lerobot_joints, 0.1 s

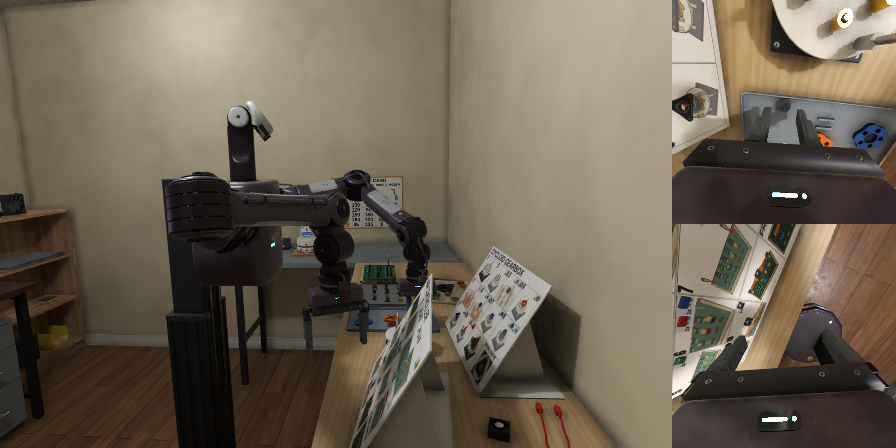R joints 137 71 -133 136 -82 11 -143, 334 -281 164, 0 0 -100, -92 -40 0, 110. L joints 103 24 -127 83 -60 15 -119, 543 159 49, 0 0 -100, -100 -3 0, 35. Torso joints 691. Base. Camera 430 -1085 545, -11 98 -15, 99 11 -3
{"right_j1.pos": 137.4, "right_j2.pos": 71.4, "right_j3.pos": -132.9, "right_j4.pos": 136.5, "right_j5.pos": -81.9, "right_j6.pos": 11.2, "right_j7.pos": -143.3, "right_grip.pos": 100, "left_j1.pos": 103.1, "left_j2.pos": 24.3, "left_j3.pos": -126.6, "left_j4.pos": 83.1, "left_j5.pos": -59.9, "left_j6.pos": 15.3, "left_j7.pos": -119.2, "left_grip.pos": 32, "t1.pos": 691.1, "forward.pos": 0.0, "left.pos": 0.0, "turn_left.pos": 0.0}

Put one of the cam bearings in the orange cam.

{"right_j1.pos": 137.4, "right_j2.pos": 71.4, "right_j3.pos": -132.9, "right_j4.pos": 136.5, "right_j5.pos": -81.9, "right_j6.pos": 11.2, "right_j7.pos": -143.3, "right_grip.pos": 100, "left_j1.pos": 100.8, "left_j2.pos": 23.6, "left_j3.pos": -127.1, "left_j4.pos": 81.7, "left_j5.pos": -58.3, "left_j6.pos": 14.2, "left_j7.pos": -119.4, "left_grip.pos": 32, "t1.pos": 691.1, "forward.pos": 0.0, "left.pos": 0.0, "turn_left.pos": 0.0}
